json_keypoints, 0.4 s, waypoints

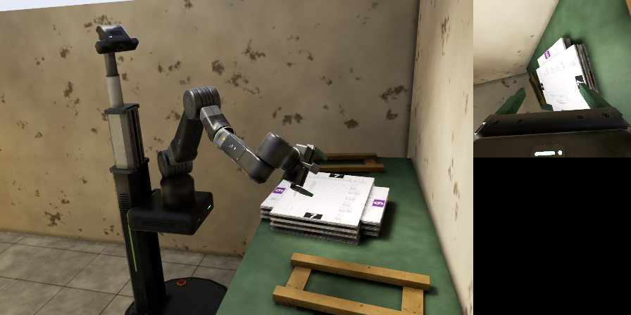R 664 -280 1096, 41 70 -59, -30 -50 -81, 110. Base. Camera 777 -1440 1562, -28 90 -33, 96 28 -6
{"arm": {"points": [615.0, -363.4, 1166.0, 683.7, -246.8, 1148.3, 644.9, -312.4, 1043.0]}, "base": [0.0, 0.0, 0.000]}

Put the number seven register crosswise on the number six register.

{"done": true}
